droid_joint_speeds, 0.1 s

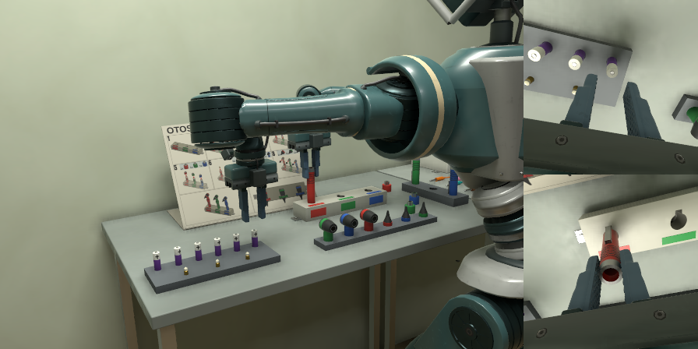R joints 85 -15 -82 49 -100 94 -117, 498 125 925, 0 -1 -100, 1 -100 1, 22. L joints 107 83 -116 121 -93 81 -142, 352 370 895, 0 0 -100, 1 -100 0, 30. Torso joints 369. Base. Camera -587 796 1248, 87 -42 -24, -44 -89 -5

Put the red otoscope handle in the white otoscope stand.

[-0.12, -0.01, -0.08, -0.03, -0.06, -0.12, -0.02, 0.86, 0.00, 0.00, 0.00, 0.00, 0.00, 0.00, 0.00, 0.72, 0.000, 0.000, 0.000, 0.00]
